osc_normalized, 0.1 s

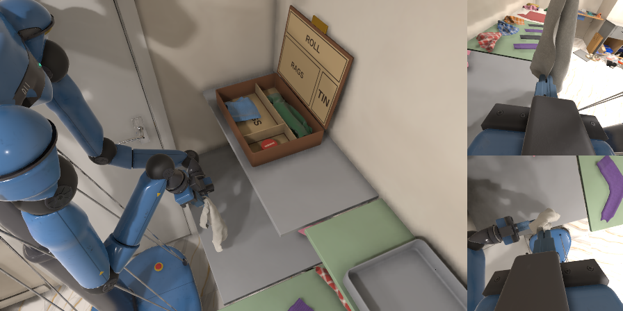R 356 -95 338, 34 0 -94, -9 -100 -3, 2. L 390 -41 173, 2 -95 -32, -100 -2 0, 2. Base. Camera 303 -669 1196, 20 63 -75, 93 -36 -5

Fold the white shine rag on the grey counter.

[0.007, -0.008, -0.015, -0.029, -0.002, 0.100, 1.00, -0.003, 0.052, 0.022, 0.069, -0.005, 0.013, 0.99, 0.000, 0.000, 0.000]
